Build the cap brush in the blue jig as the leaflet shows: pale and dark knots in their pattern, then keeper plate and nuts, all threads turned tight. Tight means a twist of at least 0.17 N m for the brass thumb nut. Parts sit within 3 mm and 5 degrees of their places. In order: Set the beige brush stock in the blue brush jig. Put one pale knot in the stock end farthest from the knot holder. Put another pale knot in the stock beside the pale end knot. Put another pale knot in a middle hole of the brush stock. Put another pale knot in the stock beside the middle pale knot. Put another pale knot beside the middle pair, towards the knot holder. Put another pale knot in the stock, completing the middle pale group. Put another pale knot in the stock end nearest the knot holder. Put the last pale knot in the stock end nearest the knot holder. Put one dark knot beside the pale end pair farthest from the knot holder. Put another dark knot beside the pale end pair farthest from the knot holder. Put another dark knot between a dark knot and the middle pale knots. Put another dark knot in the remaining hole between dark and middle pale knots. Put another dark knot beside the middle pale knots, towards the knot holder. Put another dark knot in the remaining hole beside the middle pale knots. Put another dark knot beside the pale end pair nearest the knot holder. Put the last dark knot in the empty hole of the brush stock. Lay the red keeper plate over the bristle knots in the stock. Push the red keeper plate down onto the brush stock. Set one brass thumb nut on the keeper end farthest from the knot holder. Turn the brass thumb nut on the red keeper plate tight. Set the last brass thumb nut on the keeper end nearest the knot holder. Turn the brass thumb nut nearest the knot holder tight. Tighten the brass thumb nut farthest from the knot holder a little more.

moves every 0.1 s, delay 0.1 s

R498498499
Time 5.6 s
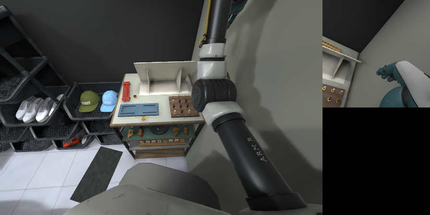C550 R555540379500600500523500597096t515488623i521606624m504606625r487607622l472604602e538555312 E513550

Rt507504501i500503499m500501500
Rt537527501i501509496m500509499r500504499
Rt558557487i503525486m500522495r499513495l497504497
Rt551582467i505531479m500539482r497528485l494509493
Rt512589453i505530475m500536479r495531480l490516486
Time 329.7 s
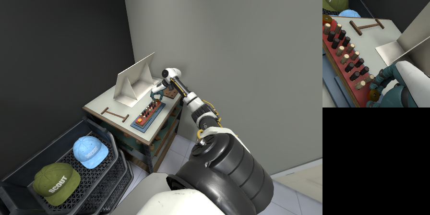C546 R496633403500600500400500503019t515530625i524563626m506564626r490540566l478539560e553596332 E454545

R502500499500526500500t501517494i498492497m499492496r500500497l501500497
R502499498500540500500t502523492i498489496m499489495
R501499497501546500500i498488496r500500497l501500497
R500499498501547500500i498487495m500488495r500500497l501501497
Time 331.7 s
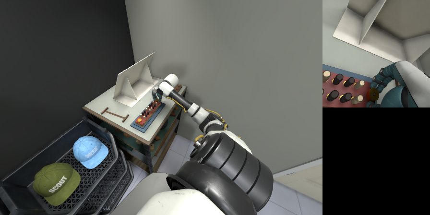C546 R497633404501600500422501563024t515528624i524567625m506567625r491542557l478540552e563600325 E454545

R500498498500453501500
R500498498500454501500
R499499497500463501500t500499500r500499502l501500501
R499499497501479500500r500498503
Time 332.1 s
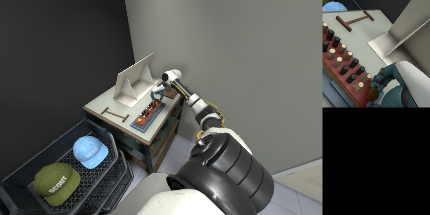C546 R496633404500600500400500509024t515528624i524567625m506567625r491541557l478540552e554597332 E454545

Rr499499506l500500502
Rt500499500l500499505
R502499497500501500500r500499503
R501499498r500500502l500500503
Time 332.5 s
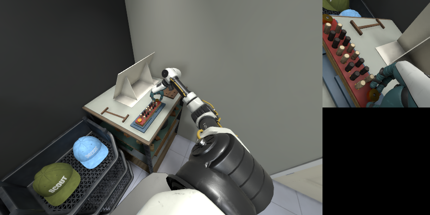C546 R496633403500600501400500503025t515527624i524567625m506567625r490540563l478539557e553596332 E454545

Rt500505500i499495500m500495500r500500503l501500503
hold
R501499498500501500500i500495500m500495500
Rt500499500i500500499
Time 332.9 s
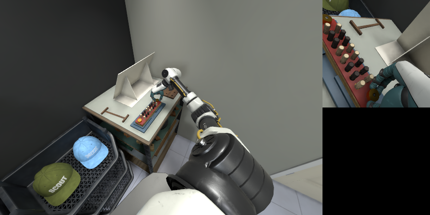C546 R496633404500600500400500503019t515530625i524565626m506564626r490540565l479539560e553596332 E454545

R501499498500504500500t501508498i499495499m500496498l500500499
R502500498500518500500t502517494i498491497m500492496r500500497l500500497
R502499497501535500500t503523492i498488497m500490495
R501499497501544500500r500500497
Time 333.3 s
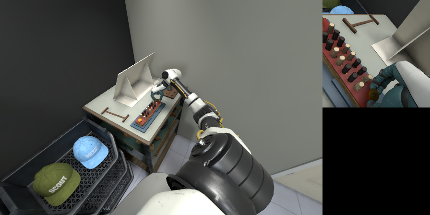C546 R497633404501600500403501526016t515532624i524564625m506562625r490540564l479540557e559597329 E454545

R500498497501546500500i498488496m499490496r500500497l501500498
R500499497500547500500i498487496l501501498
R500499497501550500500r500500497l501501498
R500499498501554500500r500500497l500500498
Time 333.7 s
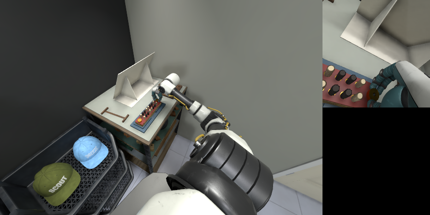C546 R497633403501600500438500579016t515532624i523564625m506562625r490540561l479540555e562604323 E454545

R500498498501541500500
R499498498500521500500r500501497l500500498
R500498498500505500500
hold
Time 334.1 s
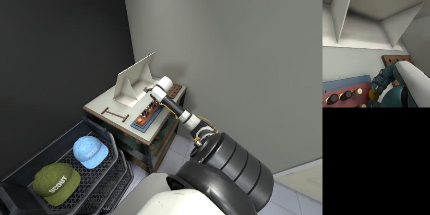C546 R496633403500600500471500596015t514532624i523564625m505561625r490540557l479540553e553611320 E454545

Rr499501499l500501499
hold
hold
R500498499r500502499l500501499
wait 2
R500498498500496500500t502519493i499489496m500492496
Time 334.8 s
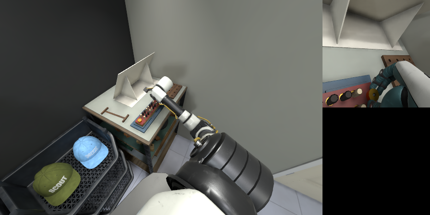C546 R496633403500600500471500596015t515532624i523563625m505561625r490543556l478542551e552611320 E454545

R500498498500490500500t501509498i499495499m500496499
R500499499500474500500t500499500i500501500m500501500
R500499499500458499500t500497500i500502500m500503500
R501499498500451500500t499496500i500504500m500504500
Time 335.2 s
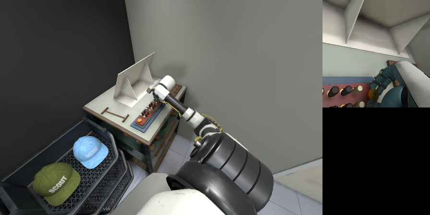C546 R496633404501600500442501582019t515530624i524566626m505562625r490543556l478542551e560605323 E454545

R501499498500451500500m500503500
R501499498500454501500t500498500
R500499498500454500500i500499500
R500498498500456500500
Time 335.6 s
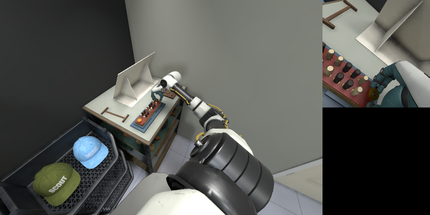C546 R497633404501600500405501530025t515527624i524568626m505565625r490543556l478542551e560597329 E454545

R499498497500470501500m500501500r500499502l500499501
R500498497500486501500
Rr500498504l501499503
Rt500499500r500499504l500499503
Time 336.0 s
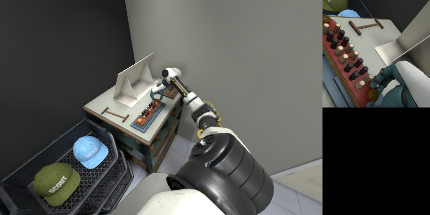C546 R496632404500600500400500503025t515527624i524567626m505566625r490542558l478541552e553596332 E454545

Rl500500503
Rr500500503l500500502
hold
R501501498l501500501
Rr500500501
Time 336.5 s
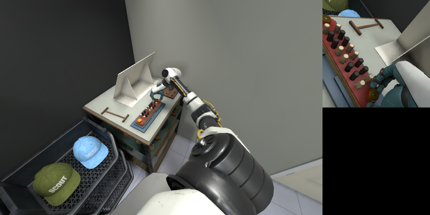C546 R496633404500600500400500503026t515527624i524567626m505566625r490541562l478541556e553596332 E454545

Rl500499501
R501499497l500499501
Ri500499499
hold
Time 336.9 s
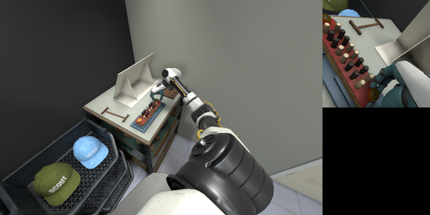C546 R496633404500600500400500503026t515527624i524567626m505566625r490541563l478540557e553596332 E454545

Rt500504500i500498499m501495500r500499503l501499503
R500499497i500501500
Rt500504500m501500500
R500499497500501500500t500504500
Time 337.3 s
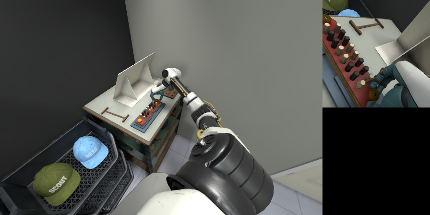C546 R496633403500600500400500504021t515530624i524568625m506564626r490540566l479539560e553597332 E454545

R500499497500509500500
R500499497500525500500t501502499i500499500m500497499
R500499497501539500500t501507497i499496499m499494498r500501498l500501498
R500499497501545500500t502511497i499494499m499493498r500500497l501500497
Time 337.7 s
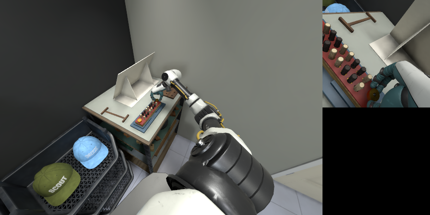C546 R496633403501600500405501532019t514532624i524567625m506564625r490540566l479539559e560597328 E454545

R500498497501546500500t502513497i499494499m500493498l501500497
R499498497501547501500t503515495i499494498m500492497r500500497l501500497
R499499498501551501500t503517494i499493498m500491496r500500497
R499499498500550500500t503519493i499491498m499490496r500500497l500500498
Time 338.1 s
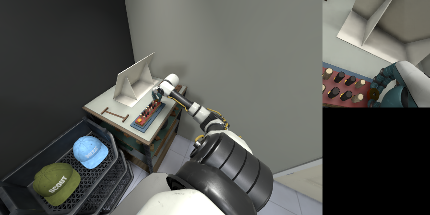C546 R496633403500600500444500583016t515533623i523566625m506563625r490540562l479539556e560605322 E454545

R499498498500533500500r500500497l500500498
R499498498500514500500t502519493i499490497m499489496l500500498
Rt503519493m500489496r500501497l500501498
Rt503516495i499492498m500491497l500501498
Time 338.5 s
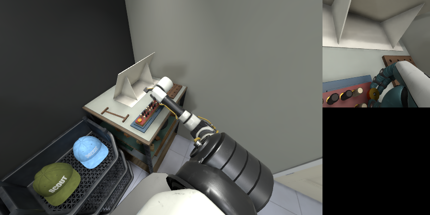C546 R496633403499600500470500595015t514533624i523565625m506562625r490540559l479539553e553611320 E454545

Rt502513496i499494498m500493497
Rr499501499l500501499
Rm500493497r499501499l500501499
R499498498
hold
Rr500502499l500501499
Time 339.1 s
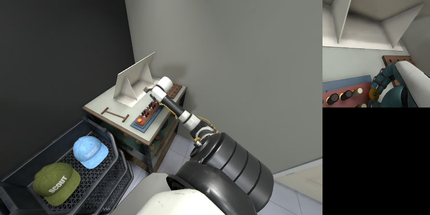C546 R496633403500600500470500595016t514533624i523565625m506562625r490541557l478541551e552612320 E454545

hold
hold
R500498498501497500500t501510497i500496499m500495498
R500498498501490500500t500503500i500499500m500499500r500499500
R500498499500473499500t500499500i500501500m500501500
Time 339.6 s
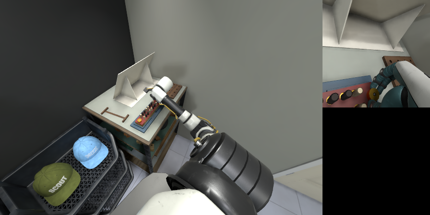C546 R496633403500600501465499594017t514532624i524565625m506563625r490543556l478542550e554611320 E454545

R500499499500457499500t500497500i500503500m500503500
R501499499500451500500
R501499498500453501500
R500498499500454500500i500498500
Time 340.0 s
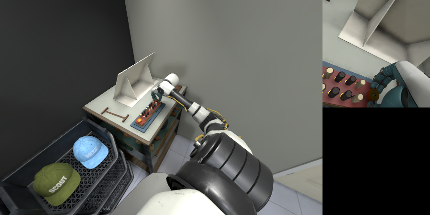C546 R496633403501600501418500557023t514529624i524568625m506566625r490542556l478542550e563599326 E454545

R500499499500454500500i500497500
R500499498499456500500t500498500m500501500r500499502l501498502
R500499497500470501500i500499500r500499504l500499503
Rl500499503
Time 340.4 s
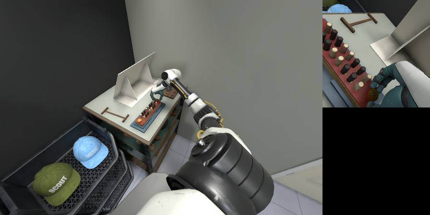C546 R496633404500600500400500506023t514528624i524566625m506566625r490541558l478541552e553597332 E454545

Rt501499500i500501500r500499504l500500503
R501499497500500499500r500499504l500500503
Rr500499505l500500503
R500499498r500501503
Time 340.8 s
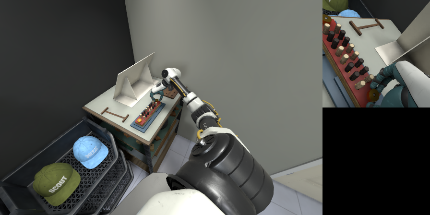C546 R496633403500600500400500503025t515527624i524567625m506567625r490540563l478541556e552597332 E454545

Rr500500502l500500502
Rr500500502
R501499497
R502499497l501498502
hold
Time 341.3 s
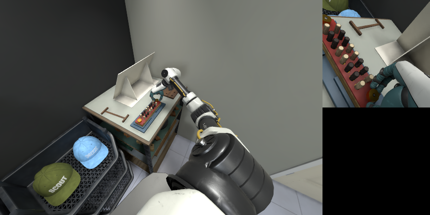C546 R496633403500600500400500503025t515527624i524567625m506567625r490540566l478541558e553597332 E454545

Rl501499501
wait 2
R500500498t500504500i500496500m500495500
R499501498500501500500
Ri500496500m500498500
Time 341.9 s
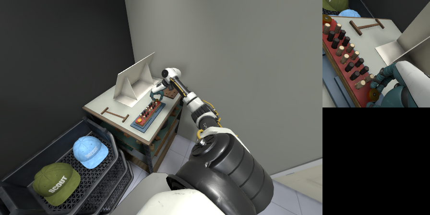C546 R496633403500600500400500503024t515528624i524566625m506566625r490540566l479539559e553597332 E454545

R500500497500504500500t500501500i500502500m500501499
R501500497501518500500t501507498i499497499m500496498r500500499
R501500497501535500500t502516495i499493498m500491497r500500497l500500498
R501499497501544500500t503522493i498488497m500488496
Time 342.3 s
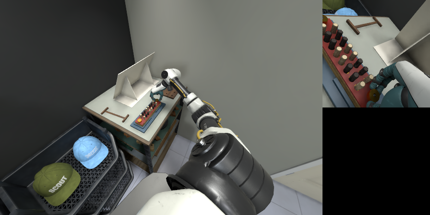C546 R496633403501600500402501519018t515531624i524565625m506563625r490540566l479539559e559598329 E454545

R500498497500546501500t503520493r500500497l501500497
R499499498500547501500i498488496r500500497
R499499498500550501500r500500497l501501498
R499499498501553500500t503520493r500500497l500500498
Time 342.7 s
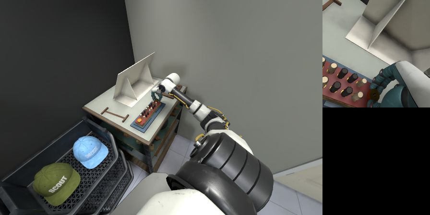C546 R496633403500600500426500567016t515532624i524563625m506562625r490540562l479539556e563601324 E454545

R499498497501541500500r500500497l500500498
R499498497500522500500
Ri498490497r500501497l500501498
hold
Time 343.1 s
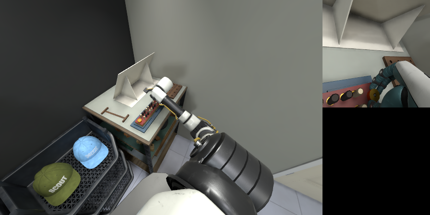C546 R496633403500600500471499596016t514532624i524563625m506562625r490540559l479540554e552612319 E454545

hold
Rt504520493r499501499l500501499
hold
R499499499
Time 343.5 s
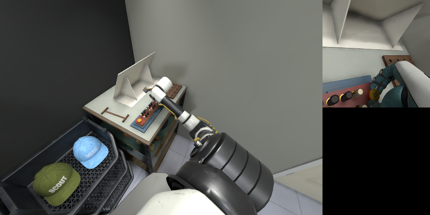C546 R496633403500600500471500596016t515532624i524563625m506562625r490541557l478541552e552612319 E454545

Rr500501499l500501499
hold
R499498498
hold
hold
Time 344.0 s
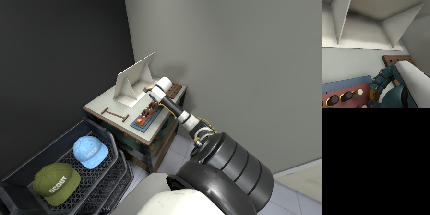C546 R496633403500600500471500596016t515532624i524563625m506562625r490542556l478542551e551612319 E454545

R499498498500496500500t503518494m499491496r500501500
R500498498500489500500t501508498i499496499m500496499
R500499498500473499500t500499500i500501500m500501500r500499500
R500499498500458499500t500497500i500503500m501503500r500499500
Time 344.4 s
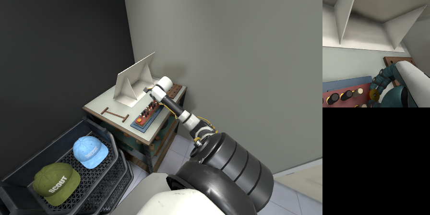C546 R496633403500600500462500592017t515531624i524564625m506562625r490543556l478542551e556609321 E454545

R500499499500451500500t500497500i500503500m500503500
R500499499500452501500
R500499498500454501500m500501500
R501499498500454500500
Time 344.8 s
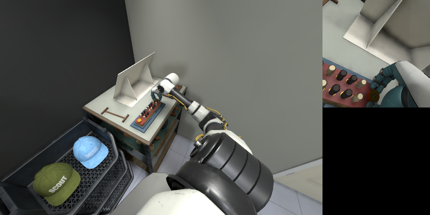C546 R495633404501600500414501551024t515527624i524567625m506565625r490542556l478542551e561599327 E454545

R501499498500455500500
R499499497500469501500m500501500r500499502l500499502
R499498497500486501500r500500503l500498503
Rm500501500r500499503l500499503
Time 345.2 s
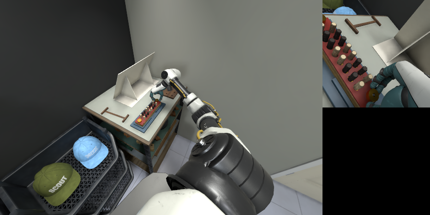C546 R495633403500600501400500504024t515527624i524567625m506566625r490541557l478542552e552597332 E454545

R501499497l500500503
Rr500500502l501500502
Rt500499500r500500502
Rl500500502
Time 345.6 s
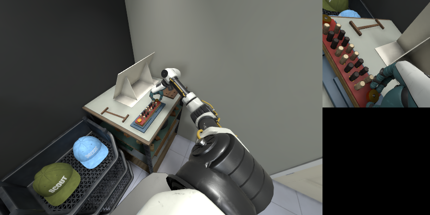C546 R495633403500600500400500503025t515527624i524567625m506567625r490541560l478541555e552597332 E454545

R501500498r500500502l500500502
Rr500500502
Rr500500502
R501499497r500500502l500500501
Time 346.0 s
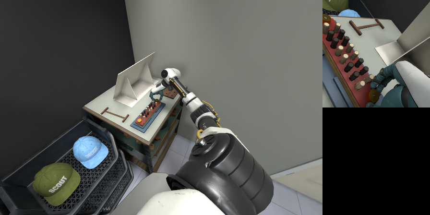C546 R495633404500600500400500503026t515526624i524567625m506567625r490541563l478541557e552597332 E454545

Rr500500502
Rr500500502
Rt500504500i500495500m500495500r500500502l501498502
R502498497
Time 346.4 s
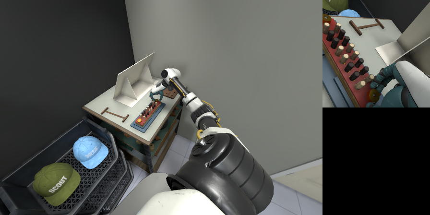C546 R495633403500600500400500503025t515527624i524567625m506567625r490541565l478541558e552597332 E454545

Rt500504500i500495500m500495500l501499501
R502498497500501500500t500499500i500499500m500499500
R501499497500509500500t501508498i499495498m500496498r500500499l500500499
R501499498500525499500t502516495i499492497m499492496r500500497l500500497
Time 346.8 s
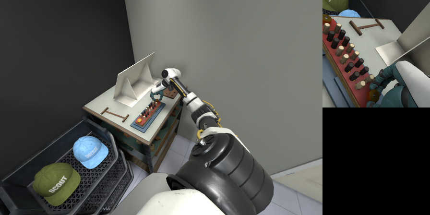C546 R496633403500600500400500504020t515528624i524563626m506564626r490541566l479539559e554597331 E454545

R501499498501539500500t502523492i498489496m499489495
R501498497501545500500t503521493r500500497l501501497
R500498497501546501500i498489496r500500497l501501497
R499498498500548501500i498488496m500490496
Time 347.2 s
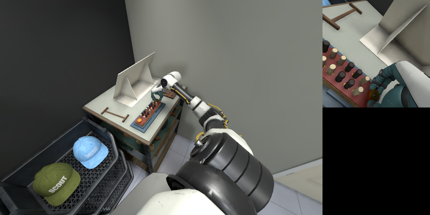C546 R496633403501600500415500552016t515532624i524562625m506562625r490540562l479540556e563600325 E454545

R500499498500552500500r500500497l500500498
R499498497500550500500t503520493r500500497l500500498
R499498497501534500500
Rr500501497l500501498
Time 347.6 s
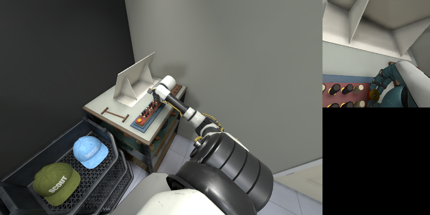C546 R496633403500600500465500594016t514531624i524562625m506562625r491540559l479540553e553611319 E454545

hold
hold
Rr499501499l500501499
hold
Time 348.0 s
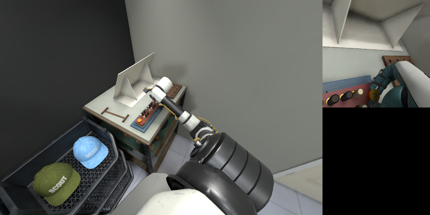C546 R496633403500600501470499595016t514531624i524562625m506562625r490542556l478542551e552612319 E454545

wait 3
R500498498500497500500t503514496i498492498m500493498r500501500
R500498498500490500500t501504499i499498499m500498499
R500498498500473500500t500499500i500501500m500501500r500499500
R500499498500458500500t499497500i500503500m500503500r500499500
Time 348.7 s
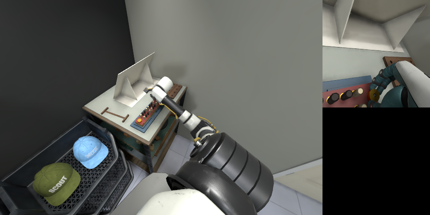C546 R496633403500600501462500592017t515531624i524563625m506562625r490543556l478542551e557609321 E454545

R501499498500451500500t499497500
R500498498500451500500
R500498498500454500500
R500499499499455500500
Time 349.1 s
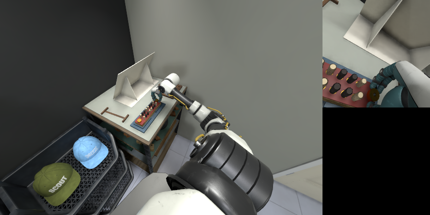C546 R496633403501600501414500551023t514528624i524566625m506565625r490541556l478542551e562598327 E454545

R501499499499457500500m500501500r500500501l500500501
R500499497500469501500
hold
Ri500501500m500501500r500500502l501498502
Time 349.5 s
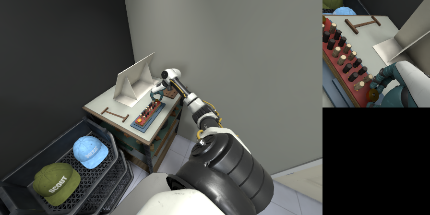C546 R496633403500600500400500504023t514528624i524566625m506566625r490541557l478542552e553597332 E454545

Rt501499500r500498503l500499503
R500499498r500499506l501497504
Rt501504501i500495500m501495500r500499507l501499506
R500500499t500504501l501499505
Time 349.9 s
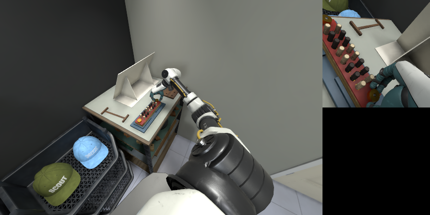C546 R496633403500600500400500503025t515527624i524567625m506567625r490540562l478539555e553597332 E454545

Rt500504500i500494500m500495500
R501500498500501500500t500502499i500499499m500499499
R501500498500509500500t501510497i499496498m500496498r500500499l500500499
R502500498500525499500t502519494i498492497m500492496r500500497l500500497
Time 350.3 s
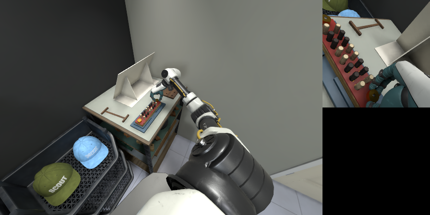C546 R496633403500600500400500505019t515529625i524563625m506563625r490540566l479539559e554597332 E454545

R501499498501539500500t502524492i498489497m499489496l501500497
R501499497501545500500m499489495r500500497
R500499497501546501500r500500497l501501497
R500499498500547501500i498489496m500488495
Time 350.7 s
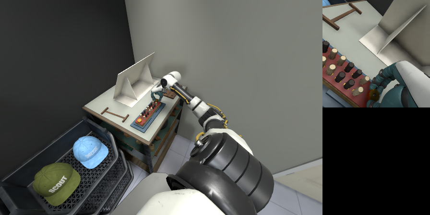C546 R496633403501600500415500553016t515532624i524562625m506563625r490540562l479539556e563600325 E454545

R500499498500552500500r500500497
R500499498500550500500r500501497l500500498
R499499497501534500500
hold
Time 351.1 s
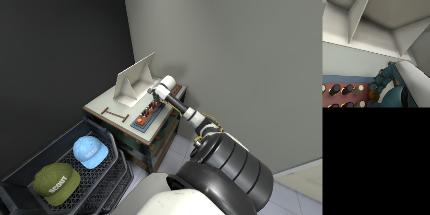C546 R496633403500600500459500591016t514531624i524561625m507563625r490540559l479540554e556609321 E454545

R500499498t505522492r500501498l500501498
hold
Rt505521493i498491497
R500499498500498500500t502510497i499496499m499494498l500500501
